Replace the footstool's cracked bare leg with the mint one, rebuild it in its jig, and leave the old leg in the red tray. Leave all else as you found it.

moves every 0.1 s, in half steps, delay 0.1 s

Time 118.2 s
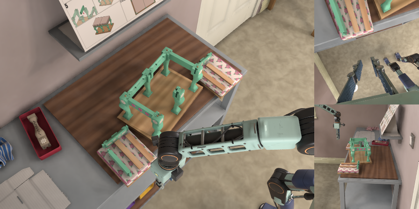C559 R509760333500600500573500568034e588653325

R498500501
hold
hold
B501500500
B507501500
B519502500
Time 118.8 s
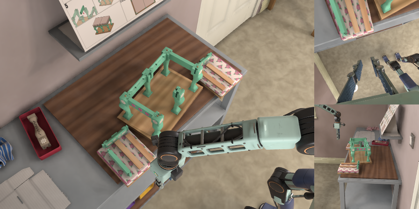C559 R509760333500600500573500568034e588653326

B534504500
B546505500
B554506500
B559506499
B559507499
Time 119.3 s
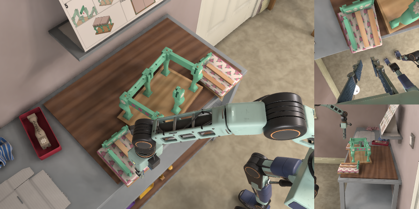C559 R489760344500600500573500568034e571653335

B555506500
B546505500
B535504500
B521503500
hold
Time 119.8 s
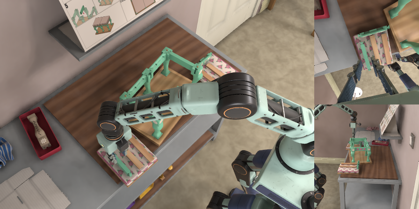C559 R467760357500600499573500568034e547653348

R503496497501500502500
R502498499
hold
hold
hold
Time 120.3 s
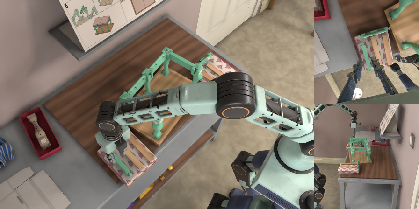C559 R466760357500600500573500568034e546653349

R500512497
R500526497
R500530497
R502524499
R500514500
